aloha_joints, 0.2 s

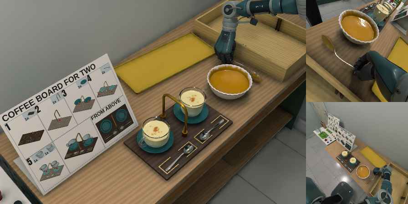R joints 71 41 -97 48 -63 76 87, 552 -310 22, -16 -24 -96, -10 97 -23, 0, tips 15 40 124, 21 53 125, 5 51 125, -12 45 119, -28 50 109. Torso joints 816. Base. Camera 3 883 1090, 44 -53 -72, -77 -63 -1
[1.233, 0.719, -1.697, 0.830, -1.094, 1.319, 1.520, 0.00, 0.015, 0.040, 0.124, 0.021, 0.053, 0.125, 0.005, 0.051, 0.125, -0.012, 0.045, 0.119, -0.028, 0.050, 0.109, 0.816, 0.000, 0.000, 0.000]

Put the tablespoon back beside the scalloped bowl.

[1.226, 0.711, -1.696, 0.817, -1.094, 1.317, 1.513, 0.00, 0.015, 0.060, 0.116, 0.020, 0.041, 0.120, 0.005, 0.044, 0.121, -0.012, 0.044, 0.119, -0.028, 0.050, 0.109, 0.816, 0.000, 0.000, 0.000]
